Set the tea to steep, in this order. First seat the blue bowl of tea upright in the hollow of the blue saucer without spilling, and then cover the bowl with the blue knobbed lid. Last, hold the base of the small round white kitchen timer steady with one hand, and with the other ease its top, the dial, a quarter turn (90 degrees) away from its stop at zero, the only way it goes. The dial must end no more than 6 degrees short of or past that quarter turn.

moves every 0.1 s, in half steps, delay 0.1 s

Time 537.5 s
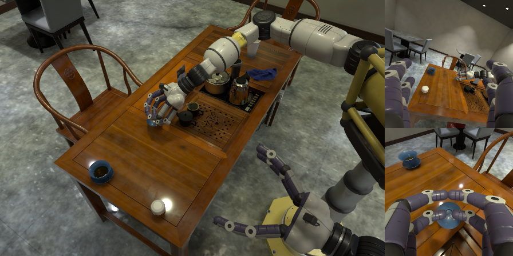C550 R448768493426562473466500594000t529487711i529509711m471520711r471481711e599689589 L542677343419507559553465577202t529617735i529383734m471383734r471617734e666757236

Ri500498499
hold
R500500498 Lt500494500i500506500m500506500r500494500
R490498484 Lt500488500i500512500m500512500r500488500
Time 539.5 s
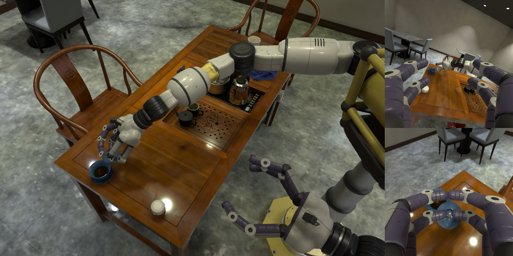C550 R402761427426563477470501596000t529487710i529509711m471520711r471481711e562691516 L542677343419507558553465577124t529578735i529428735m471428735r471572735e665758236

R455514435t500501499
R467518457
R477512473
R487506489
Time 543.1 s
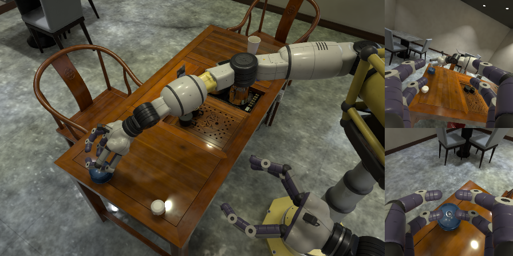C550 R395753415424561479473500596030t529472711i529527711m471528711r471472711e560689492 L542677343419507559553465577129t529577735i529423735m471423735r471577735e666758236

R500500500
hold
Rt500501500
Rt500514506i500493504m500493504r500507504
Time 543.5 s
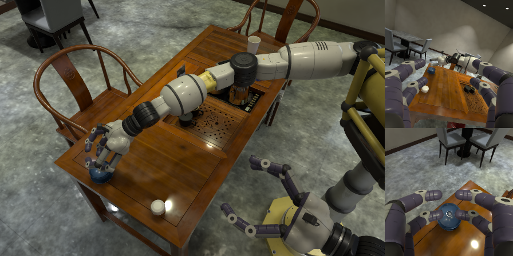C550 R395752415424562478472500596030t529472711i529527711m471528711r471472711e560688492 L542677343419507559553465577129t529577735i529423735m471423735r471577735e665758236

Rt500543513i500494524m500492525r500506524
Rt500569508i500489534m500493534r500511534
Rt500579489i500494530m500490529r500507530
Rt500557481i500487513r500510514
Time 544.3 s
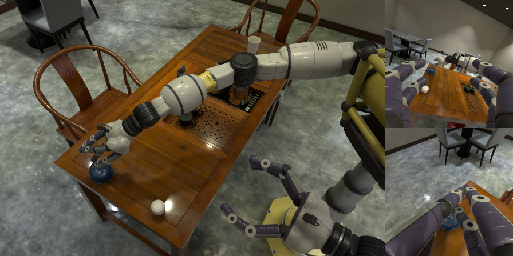C550 R395752415424562478472500596000t529534731i529552752m471514748r471486748e560688492 L542677343419507559553465577129t529577735i529423735m471423735r471577735e665758236

Rt479478501i500464443m500493448r500503448
Rt474470501i500474433m500504434r500493433
Rt483470504i500478443m500507447r500492447
Rt492481502i500497473m500508477r500496476
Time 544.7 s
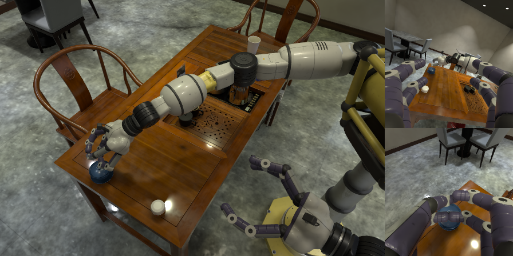C550 R395752415424562478472500596000t505510732i529518694m471510690r471487690e560688492 L542677343419507559553465577129t529577735i529423735m471423735r471577735e665758236

Rt496491501i500504494m500507495r500495494
Rt498497501i500501494m500503497r500498496
R504500499t500502499i500500494r500498496 L498502500t500494500i500505500m500505500r500495500
R518500491499500494500t500502500i500499494 L488516501498504500500t500488500i500511500m500511500r500489500
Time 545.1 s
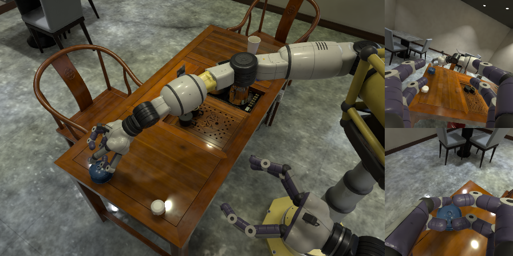C550 R395752415424562478472500596000t500498734i529520679m471518675r471482674e560688492 L542677343419507559553465577129t529577735i529423735m471423735r471577735e665758236

R535500483497500486500t500502500i500499497m500500499 L476532504494508501500i500511500m500511500r500489500
R558498469497500478500i500499498 L460552506492512502500t500490500i500512500m500512500r500488500
R577498460495500472500t500500501 L448568507490516502500t500489500i500512500m500512500r500488500
R586498456494498468500i500499499 L442578508490520502500t500498500i500504500m500504500r500496500
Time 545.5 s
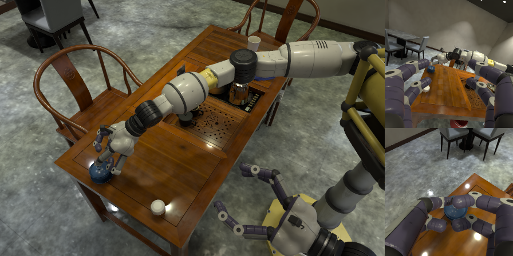C550 R405753410431568477473505596000t500500733i529519674m471518673r471482673e560687496 L535685344423509564559469575103t529564735i529435735m471435735r471565735e667757235

R591502453493498463500t500500501i500499499r500501500 L438584507488520503500t500490498i500514498m500514498r500486498
R597502449494498460500 L434588508488520501500t500497499i500504499m500504499r500495499e480492503
R595502450495498462500 L436584508488518501500t500489498i500514498m500514498r500486498e471498516
R593500452495498462500 L436584508486518501500t500501501i500497501m500497501r500503501e462502522
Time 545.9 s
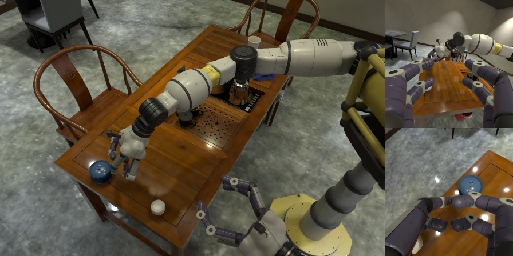C550 R425753400448581473475516596000t500500735i529518673m471518673r471482673e559683498 L522703347434513574570476567083t529555734i529446734m471446734r471553734e665754233

R595500450492496461500 L435586510486518501500t500502501
R597502449494496460500 L435588510486518501500
R593504452495498462500 L436582510486518501500
R597502451495498462500 L436584510486518501500
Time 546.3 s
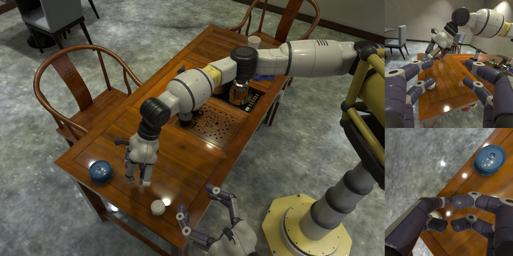C550 R446754389470590469480526594000t500500735i529518673m471518673r471482673e559682495 L509722349446519582581485557087t529556735i529444735m471444735r471556735e656755239

R595502452493498463500 L433584511486516501500
R586504456493498465500 L433586513485516500500
R573502463496498468500 L435582512484514500500
R555502472496498474500 L435582510484514500500
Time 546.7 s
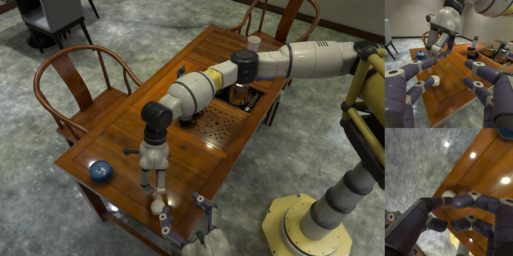C550 R466755380491593464487535593000t500500735i529518673m471518673r471482673e559683491 L496740352459525588589491544087t529556735i529444735m471444735r471556735e642754250

R538502478498498482500 L436582510484514500500
R520502491 L433586511482516502500
L433584513482514502500
L439576511484512500500
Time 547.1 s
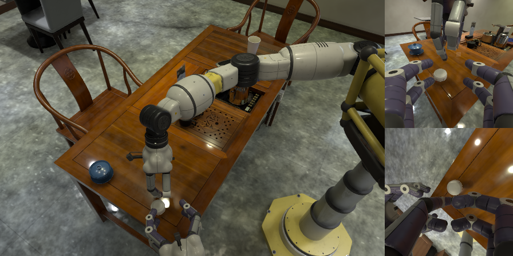C550 R473755376501593463490537592000t500500735i529518673m471518673r471482673e560684486 L483758355472532590595497531087t529556735i529444735m471444735r471556735e625748263

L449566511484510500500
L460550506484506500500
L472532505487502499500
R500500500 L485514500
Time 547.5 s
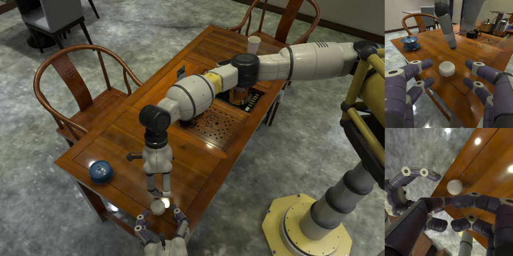C550 R473755376501593463490537592000t500500735i529518673m471518673r471482673e560684485 L474771357480537591598500521087t529556735i529444735m471444735r471556735e609737278

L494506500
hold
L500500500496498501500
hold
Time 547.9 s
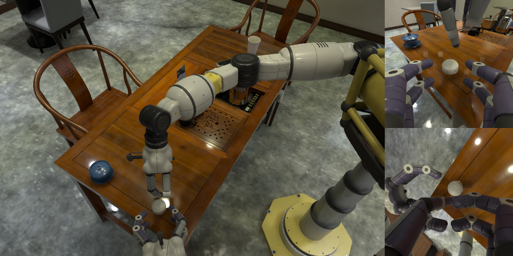C550 R473755376501593463490537592000t500500735i529518673m471518673r471482673e560684485 L472772357480540589597500522087t529556735i529444735m471444735r471556735e607735279

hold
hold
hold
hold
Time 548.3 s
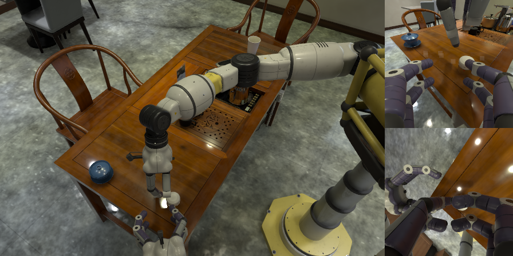C550 R473755376501593463490537592000t500500735i529518673m471518673r471482673e560684486 L473772357479541589597500523087t529556735i529444735m471444735r471556735e608736279

hold
R512500507 L512500507
R525500517500498500500 L525500517500498500500
R540500529 L542500527
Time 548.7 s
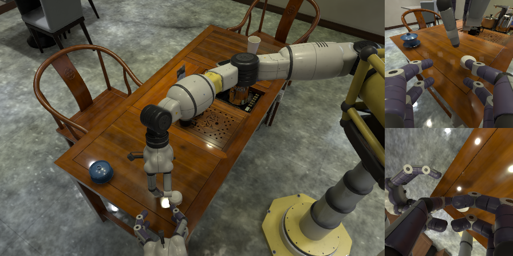C550 R475755377501593463490537592000t500500735i529518673m471518673r471482673e560684487 L474773358479541589597500523087t529556735i529444735m471444735r471556735e609736278

R548498535498496499500 L554500534502498500500
R550500537 L554500536502498500500e550552477
R548498534499496496500 L549500531
R535500524 L539500523504500501500
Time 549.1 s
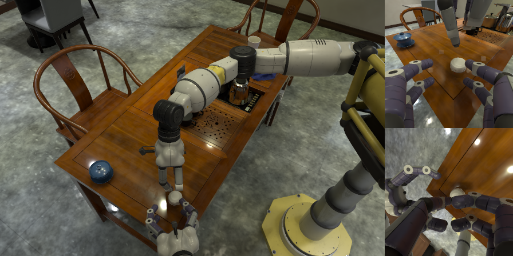C550 R485755384500593463488537592000t500500735i529518673m471518673r471482673e560687504 L484772365476542587597501526087t529556735i529444735m471444735r471556735e619746271

R522500515501496496500 L524500515
R510502508 L512500507504502499500
R503500503
R500500500499498496500
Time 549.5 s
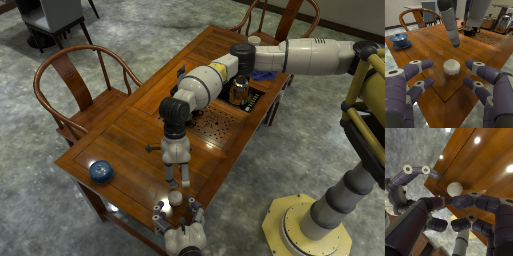C550 R489755387501593463487537592000t500500735i529518673m471518673r471482673e560687511 L489772368475541588596501527087t529556735i529444735m471444735r471556735e624751269

hold
R500500500
L500502502t500495500i500505500m500505500r500496500
L500510515t500495499i500508499m500508499r500492499
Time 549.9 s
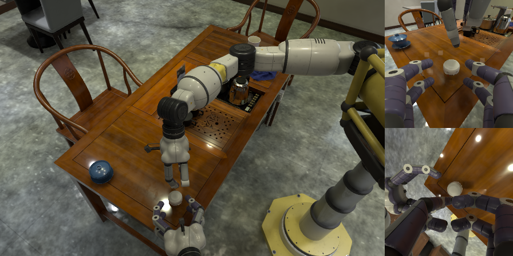C550 R489755387503593462486538592000t500500735i529518673m471518673r471482673e560688510 L489772368476541588597500526087t529556735i529444735m471444735r471556735e624751269

L497518530t500496500i500504500m500504500r500496500
L495524547t500493499i500509499m500509499r500491499
R500500500 L495526553t500500501i500499500m500499500r500501500
L495524547t500501500
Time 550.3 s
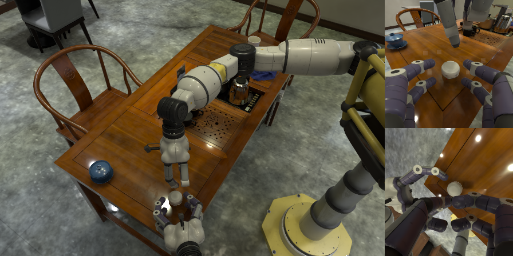C550 R489755387503593463486537592000t500500735i529518673m471518673r471482673e560687510 L488776375477540588597500525072t529549734i529452734m471452734r471549734e623752273

L494518541t500495501i500505501m500505501r500495501
L493510531t500498500i500502500m500502500r500498500
L494506526t500492498i500512498m500512498r500488498
Lt500494500i500505500m500505500r500495500
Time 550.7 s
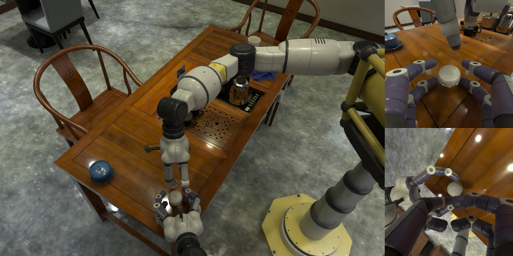C550 R489755387503593463486537592000t500500735i529518673m471518673r471482673e560687510 L487780383477540588597500525067t529547735i529454734m471454734r471546734e621753279

Lt500496501
L500500498t500497501i500502501m500497501r500503501
R501502498 L500500500t500498499i500503499m500504499r500496499
R503512495 Lt500490497i500514496m500515496r500485496
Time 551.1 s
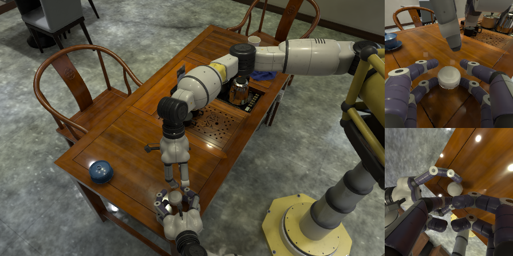C550 R489755387503593463486538592000t500500735i529518673m471518673r471482673e560687510 L487780384476541588597500526056t529541735i529459734m471457734r471544735e620753279

R506522492 Lt500483495i500524493m500526493r500473493
R508530490e502508501 Lt500484495i500523493m500527492r500473492
R508532490 Lt500492498i500512497m500523494r500477494
R508530490 Lt500512504i500482506m500502501r500497501
